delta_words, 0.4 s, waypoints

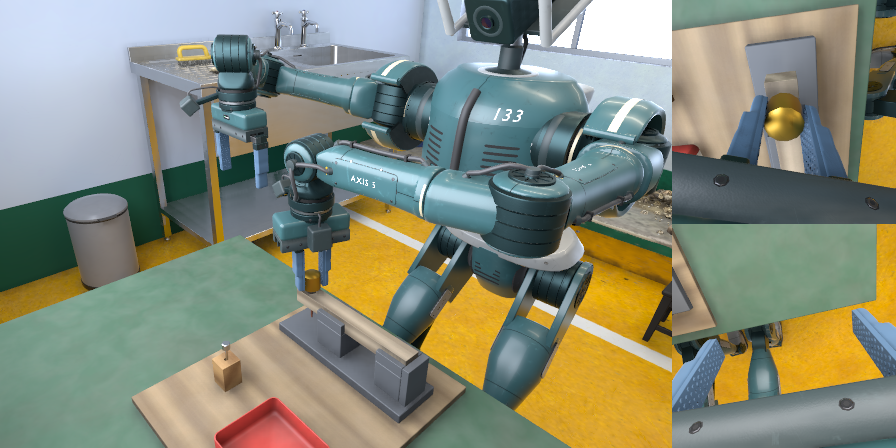R -166 331 846, 1 100 0, -68 1 73, 110. L -30 443 659, 0 100 0, 92 0 39, 29. Base. Camera 563, 1 46 89, 100 -2 0

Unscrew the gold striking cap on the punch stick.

R right 0 L left 1 ccw 52 close 29 B500500500
